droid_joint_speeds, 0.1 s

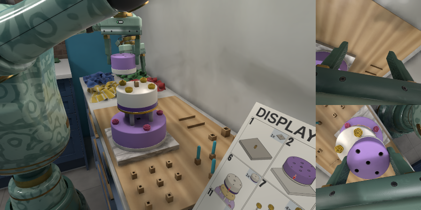R joints 122 28 -88 114 -104 122 -24, 354 -98 305, -4 -9 -100, -94 35 1, 73. L joints 106 52 -95 113 -110 96 -38, 451 194 193, 5 -18 -98, 94 34 -1, 80. Torso joints 341. Base. Camera 256 -721 431, 29 87 -40, 95 -32 -1

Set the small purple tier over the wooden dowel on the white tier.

[-0.10, 0.02, -0.19, -0.20, -0.14, -0.12, -0.21, 0.43, 0.00, -0.01, 0.00, 0.00, 0.00, 0.00, 0.01, 0.27, 0.000, 0.000, 0.000, 0.00]
